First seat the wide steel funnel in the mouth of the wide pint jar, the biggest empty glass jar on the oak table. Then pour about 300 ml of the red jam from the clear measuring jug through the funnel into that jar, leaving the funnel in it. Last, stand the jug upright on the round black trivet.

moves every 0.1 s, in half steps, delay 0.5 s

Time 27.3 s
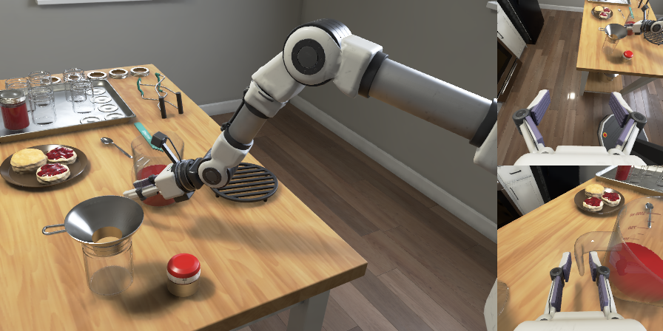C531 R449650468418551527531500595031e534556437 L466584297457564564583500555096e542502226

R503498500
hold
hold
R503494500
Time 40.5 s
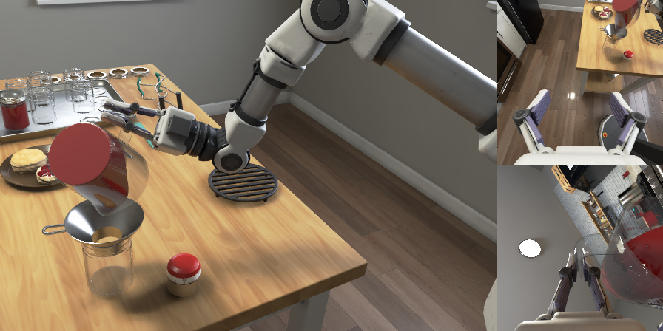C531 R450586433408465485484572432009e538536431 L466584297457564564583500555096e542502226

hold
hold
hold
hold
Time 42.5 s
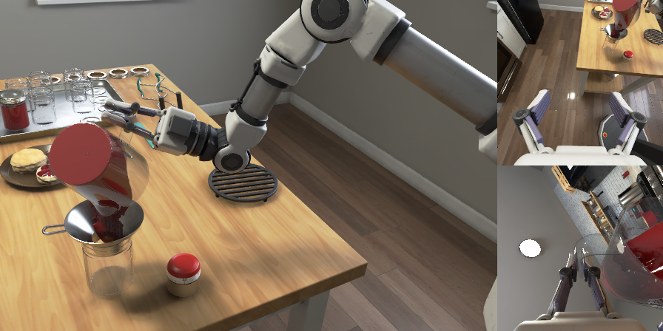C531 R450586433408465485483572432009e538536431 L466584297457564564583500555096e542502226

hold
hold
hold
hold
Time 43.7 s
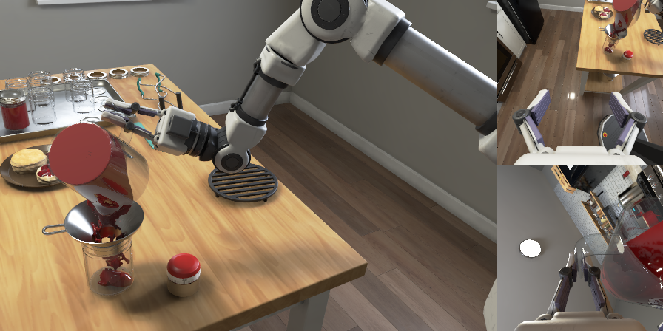C531 R450586433408465485483572432009e538536431 L466584297457564564583500555096e542502226

hold
hold
hold
hold
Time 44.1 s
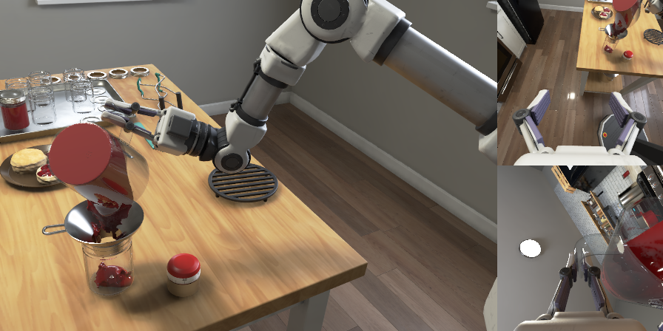C531 R450586433408465485483572432009e538536431 L466584297457564564583500555096e542502226

hold
hold
hold
hold
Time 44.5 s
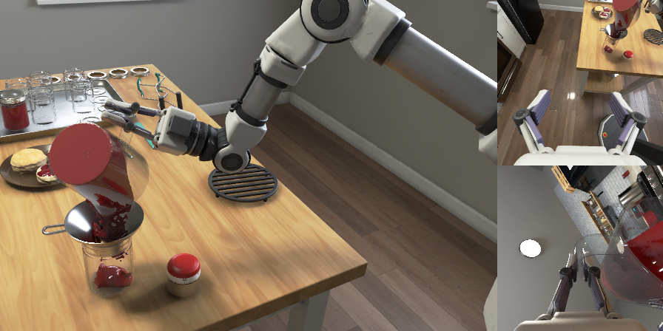C531 R450586433408464485483572432009e538536431 L466584297457564564583500555096e542502226

hold
hold
hold
hold
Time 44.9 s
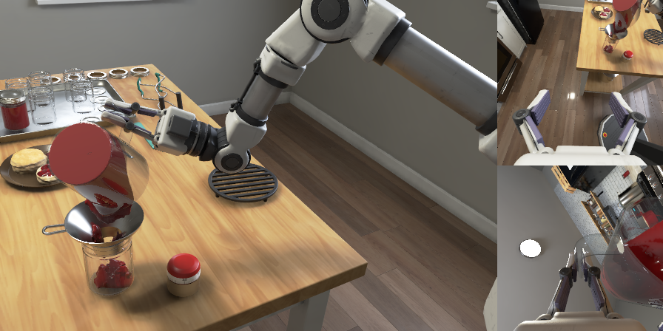C531 R450586433408464485483572432009e538536431 L466584297457564564583500555096e542502226

hold
hold
hold
hold
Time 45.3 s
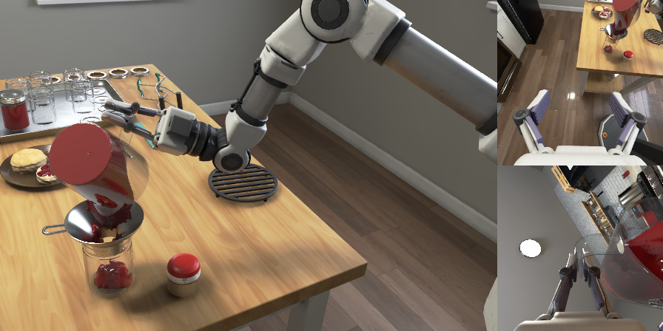C531 R450586433408464485483572432009e538536431 L466584297457564564583500555096e542502226

hold
hold
hold
hold
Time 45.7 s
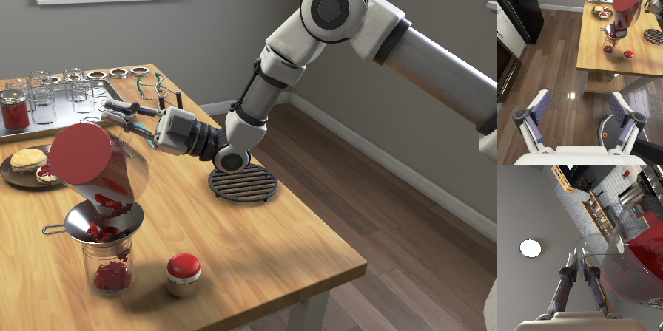C531 R450586433408464485483572432009e538536431 L466584297457564564583500555096e542502226

hold
hold
hold
hold
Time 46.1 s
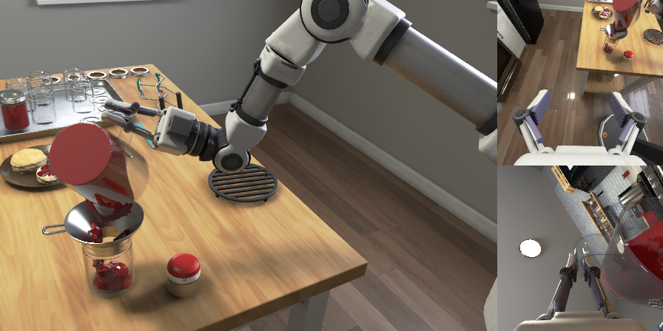C531 R450586433408464485483572432009e538536431 L466584297457564564583500555096e542502226

hold
hold
hold
hold
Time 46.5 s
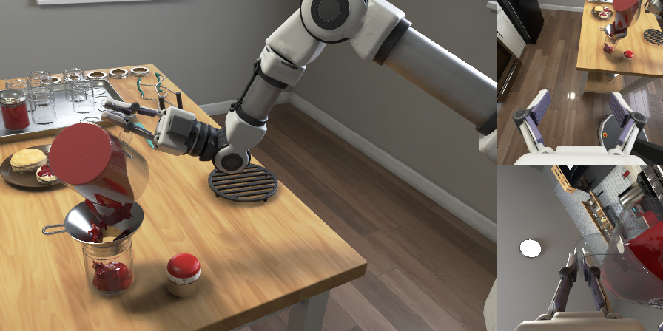C531 R450586433408464485483572432009e538536431 L466584297457564564583500555096e542502226

hold
hold
hold
hold
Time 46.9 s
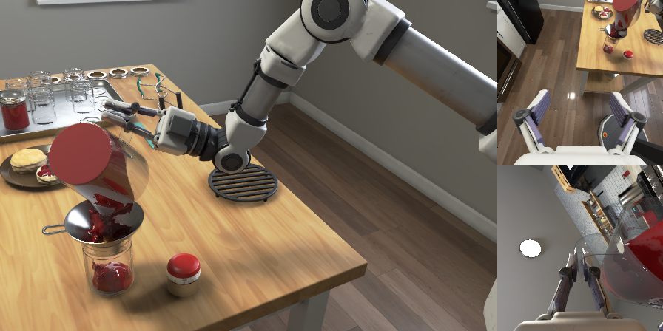C531 R450586433408464485483572432009e538536431 L466584297457564564583500555096e542502226

hold
hold
hold
hold
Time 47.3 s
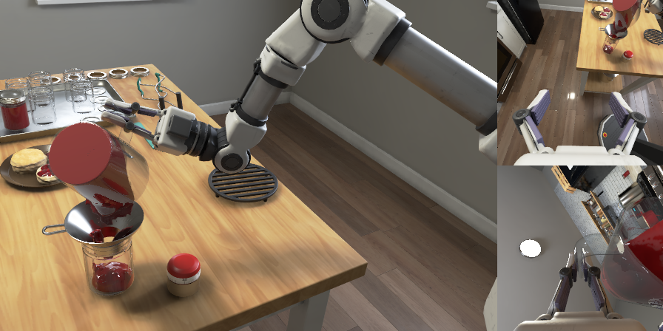C531 R450586433408464485483571432009e538536431 L466584297457564564583500555096e542502226

hold
hold
hold
hold
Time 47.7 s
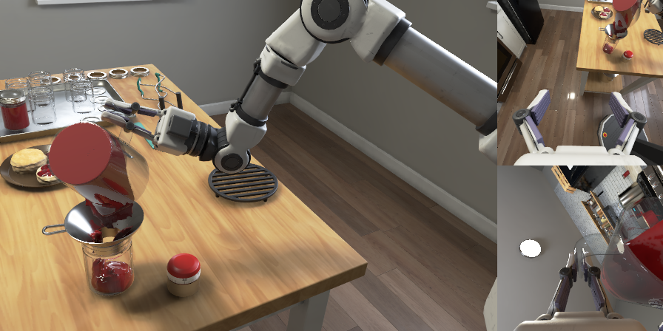C531 R450586433408464485483571432009e538536431 L466584297457564564583500555096e542502226

hold
hold
hold
hold
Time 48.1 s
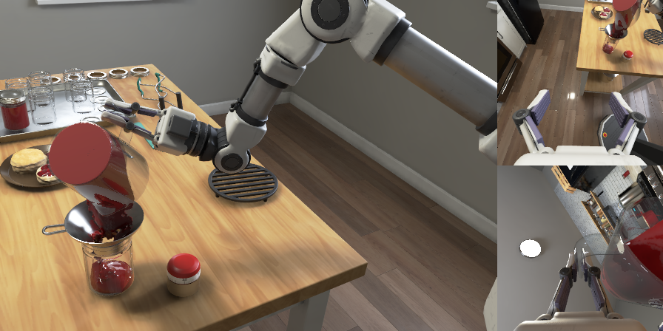C531 R450586433408464485483571432009e538536431 L466584297457564564583500555096e542502226

hold
hold
hold
hold
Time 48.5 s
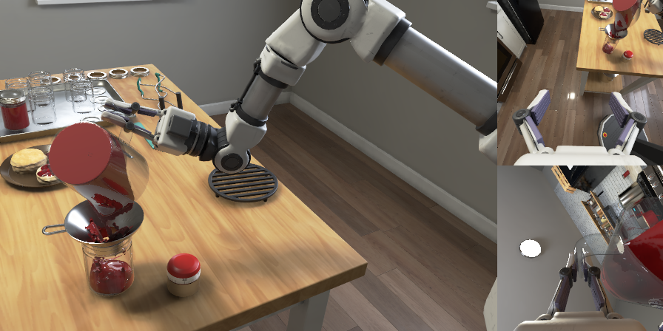C531 R450586433408464485483571432009e538536431 L466584297457564564583500555096e542502226

hold
hold
hold
hold
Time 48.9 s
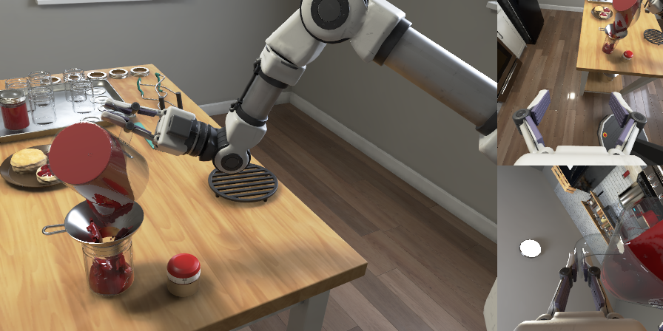C531 R450586433408464485483571432009e538536431 L466584297457564564583500555096e542502226

hold
hold
hold
hold
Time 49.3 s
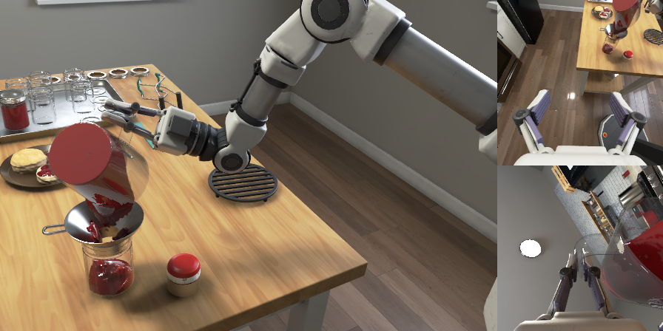C531 R450586433408464485483571432009e538536431 L466584297457564564583500555096e542502226

hold
hold
hold
hold
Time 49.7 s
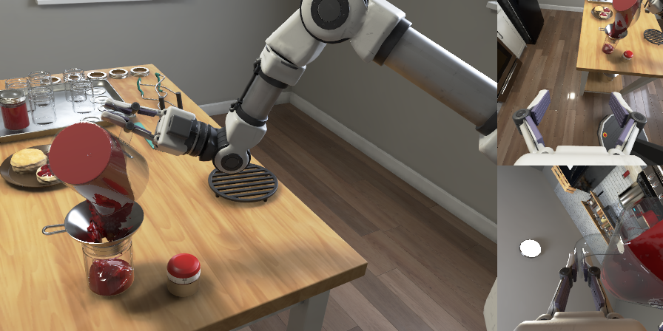C531 R450586433408464485483571432009e538536431 L466584297457564564583500555096e542502226

hold
hold
hold
hold
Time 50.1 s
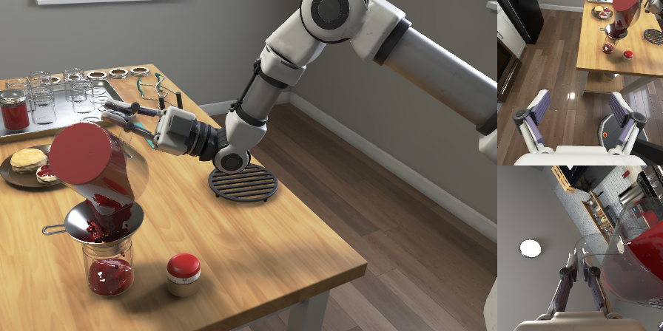C531 R450586433408464485483571432009e538536431 L466584297457564564583500555096e542502226

hold
hold
hold
hold
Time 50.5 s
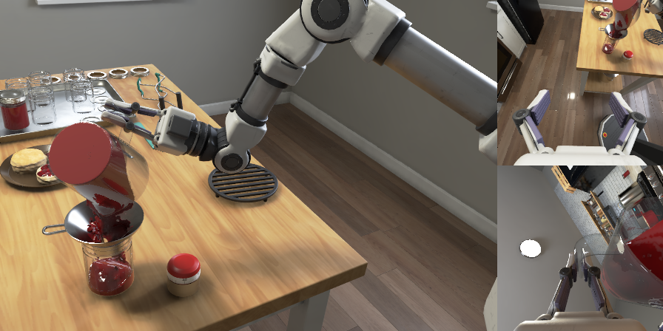C531 R450586433408464485483571432009e538536431 L466584297457564564583500555096e542502226

hold
hold
hold
hold
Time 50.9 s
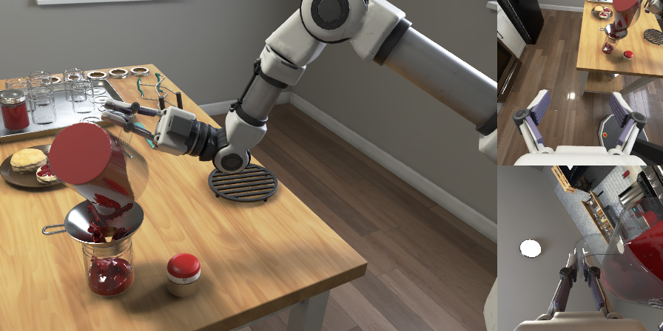C531 R450586433408464485483571432009e538536431 L466584297457564564583500555096e542502226

hold
hold
hold
hold
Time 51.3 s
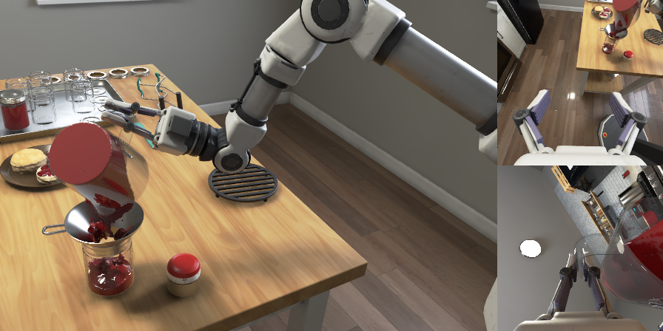C531 R450586433408464485483571432009e538536431 L466584297457564564583500555096e542502226

hold
hold
hold
hold
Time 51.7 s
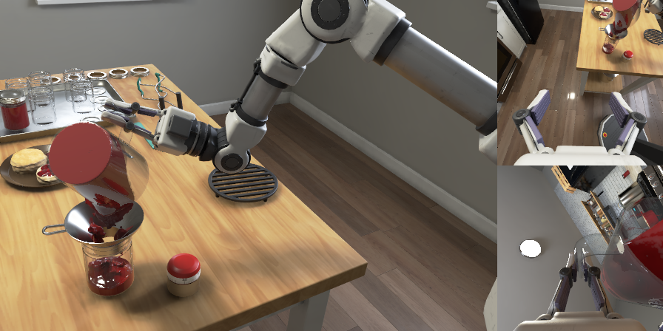C531 R450586433408464485483571432009e538536431 L466584297457564564583500555096e542502226

hold
R503496502
hold
R503496502496500502500
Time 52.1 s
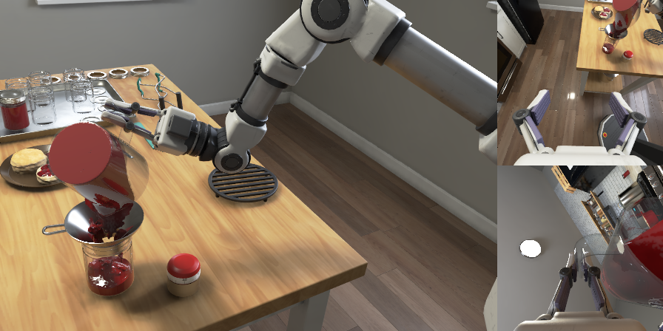C531 R450586433408464485483571432009e538536431 L466584297457564564583500555096e542502226

hold
R504496501
R504496501496500502500
hold
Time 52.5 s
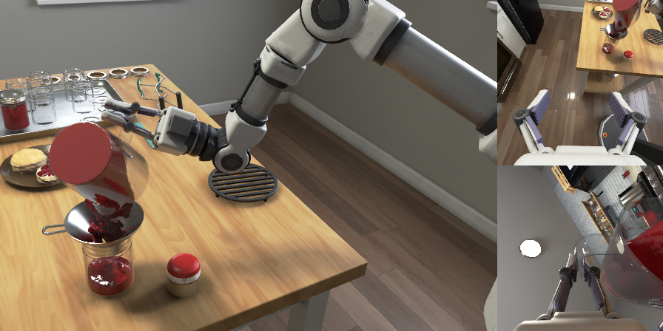C531 R450586433408464485483571432009e538536431 L466584297457564564583500555096e542502226

R503496502
hold
R503498502494500501500
hold
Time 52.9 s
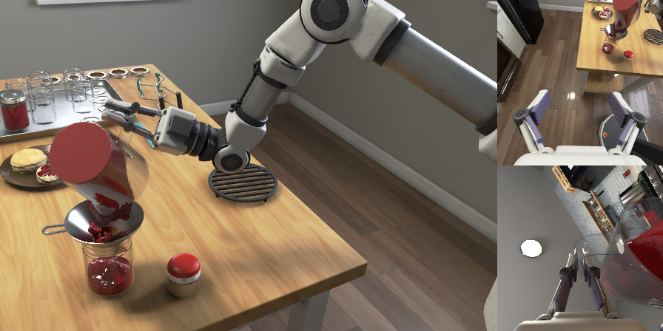C531 R450586434408464485483571432009e538537431 L466584297457564564583500555096e542502226

R504496501
hold
R503496502
R503496502496500502500
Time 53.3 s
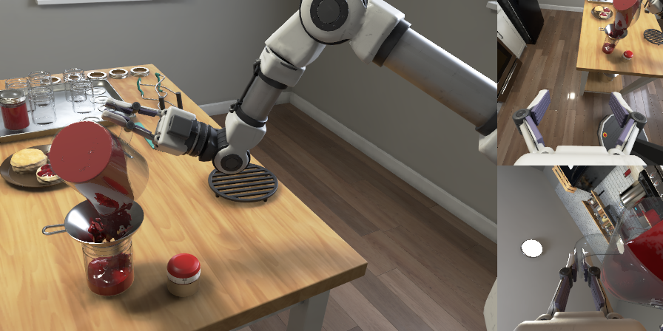C531 R450586434408463486483570431009e538537432 L466584297457564564583500555096e542502226

hold
R504496501
R504498501
R504498501494500501500
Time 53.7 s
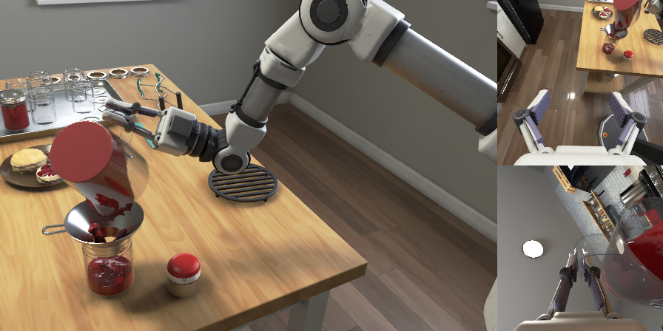C531 R450586434408463486483570430009e538537432 L466584297457564564583500555096e542502226

R503496502
hold
hold
R504496501496500502500
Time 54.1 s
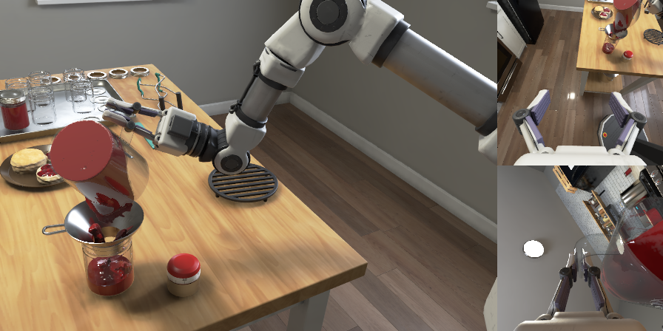C531 R450586434408463486483569430009e538537432 L466584297457564564583500555096e542502226

hold
R503498502
hold
R503496502496502502500
